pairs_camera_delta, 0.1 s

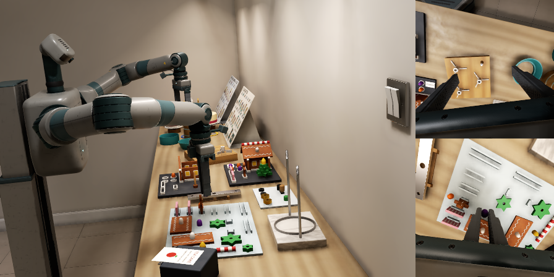R -6 173 1594, 9 97 23, 31 19 -93, 16. L -116 -122 2358, 8 97 23, -40 -18 90, 128. Base. Camera 643, -8 -97 -23

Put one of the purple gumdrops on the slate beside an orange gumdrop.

R: position x=-35 y=-13 z=+59 rotation rx=+0.2 ry=-0.6 rz=+0.3 grip=-1 | L: position x=+0 y=+0 z=+0 | base forward=+0 left=+0 turn_left=+0.0
